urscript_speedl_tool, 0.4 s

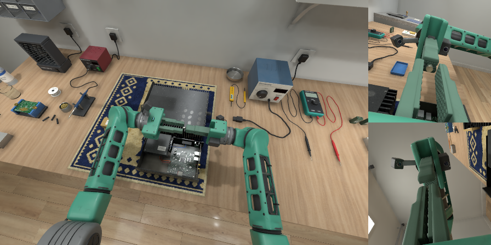R 1 477 251, -98 0 19, 0 100 0, 2. L 1 476 251, 98 0 -19, -19 0 -98, 18. Base. Head 10 60. Camera 692, 0 87 50, 100 0 0

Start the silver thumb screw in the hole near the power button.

speedl(in_tool([0.000, 0.000, 0.000, 0.00, 0.00, 0.00]), a=5) # right
rq_move(255) # right
speedl(in_tool([0.001, -0.001, 0.005, 0.00, 0.00, 0.00]), a=5) # left
rq_move(254) # left
set_base([0.000, 0.000, 0.000])
set_head([0.00, 0.00])
